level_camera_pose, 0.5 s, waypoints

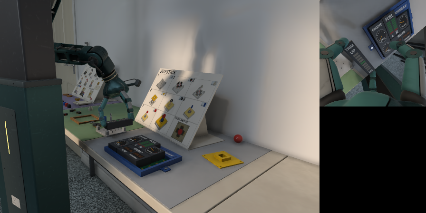R -134 227 795, 29 90 -34, -37 -22 -90, 115, tips 0 -72 152, 47 27 154, -61 35 153. Base. Camera 1122, 1 22 98, 100 -3 0
R466557449529590466463478410115t500500500i500500500m500500500 B500500500

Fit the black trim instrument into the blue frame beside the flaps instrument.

R486544424528590466461478410100t501508502m510491501
